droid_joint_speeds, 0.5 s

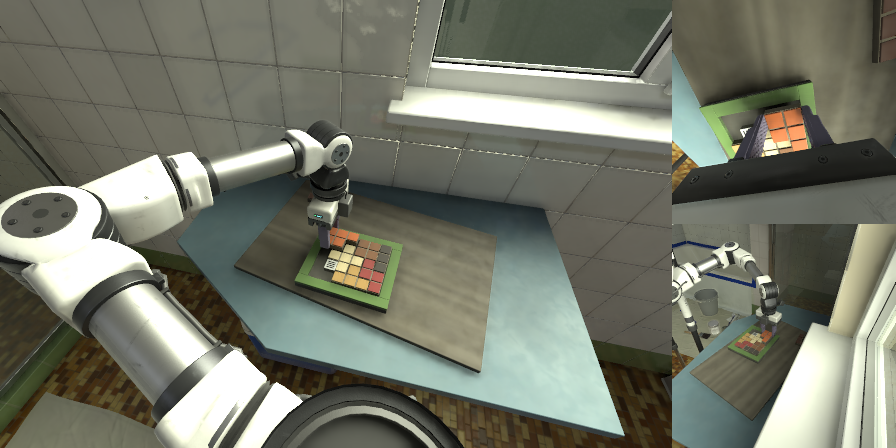R joints -73 103 93 114 79 83 57, 672 124 59, -1 0 -100, 99 -12 -1, 49. Torso joints 543. Base. Camera 248 17 555, 67 15 -73, 21 -98 0

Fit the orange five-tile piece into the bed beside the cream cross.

[0.01, -0.03, 0.05, 0.01, 0.05, -0.03, -0.01, 0.64, 0.000, 0.000, 0.000, 0.000]
